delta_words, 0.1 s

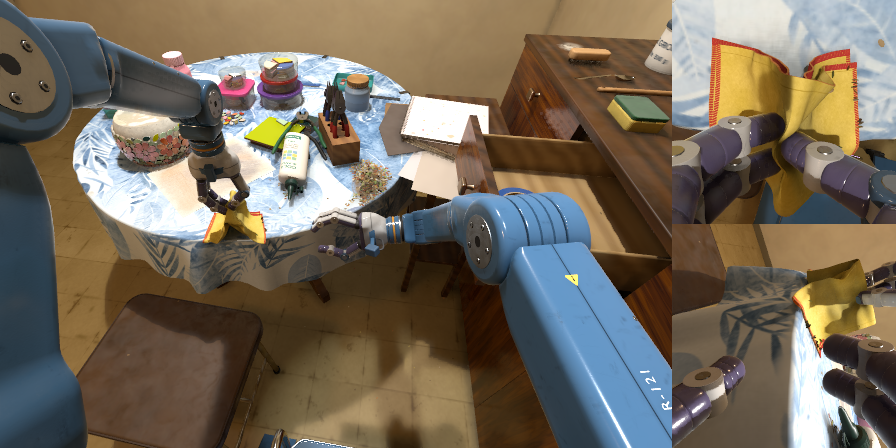R -34 551 456, -98 21 5, -19 -94 28, 45, tips 0 -32 145, 12 31 146, -12 31 146. L -233 483 489, -2 100 1, 100 2 7, 0, tips 0 7 143, 12 -8 145, -12 -8 145. Head 9 47. Camera 1320, 0 74 67, 100 0 0

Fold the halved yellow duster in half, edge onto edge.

R right 0 open 1t500500500i500500500m500500500 L left 2 up 30 tipright 1t500492496i500507497m500507497 E499500
